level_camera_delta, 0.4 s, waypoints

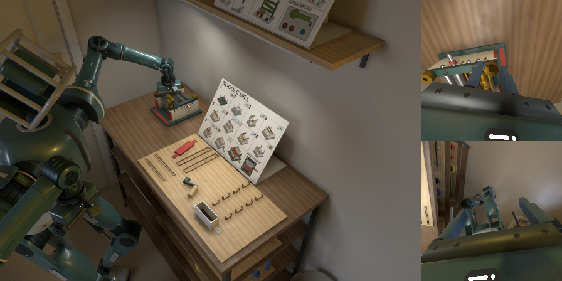R -333 740 510, -1 100 0, -39 0 -92, 110. L -201 938 1360, 0 100 0, -97 0 -23, 36. Base. Camera 1854, 0 65 76, 100 0 0

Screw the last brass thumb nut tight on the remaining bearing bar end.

R500500500 L500500500499399500500 B500500500
